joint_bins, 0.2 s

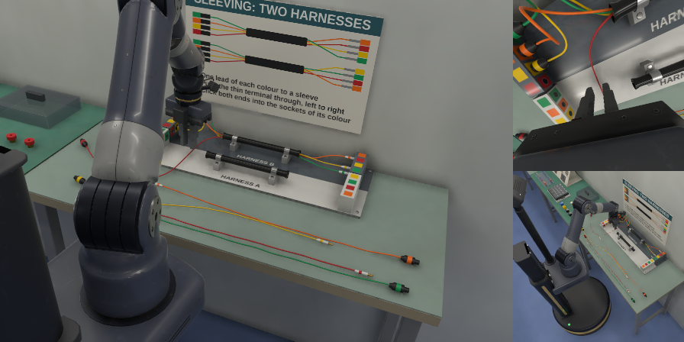R joints -21 46 78 1 56 -158, 531 182 49, 0 1 -100, -3 -100 -1, 18. Torso joints 456. Base. Camera -381 -430 691, 76 34 -55, 44 -89 6

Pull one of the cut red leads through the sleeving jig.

128 134 131 128 119 119 42 128 128 128 128
